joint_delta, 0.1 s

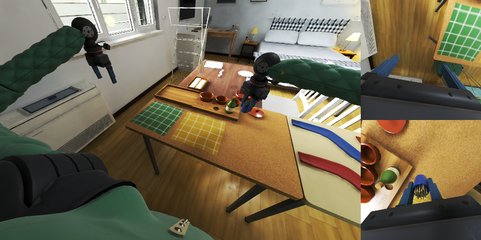R joints 94 31 -90 105 -86 91 -66, 731 -16 145, -1 0 -100, -64 -77 1, 35. L joints -53 79 75 115 93 -112 16, 487 694 240, 0 0 -100, 0 -100 0, 110. Torso joints 563. Base. Camera 132 44 526, 63 35 -69, 48 -88 0

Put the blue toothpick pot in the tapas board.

R508448509446507509499466 L500500500501500500501500 B500500500
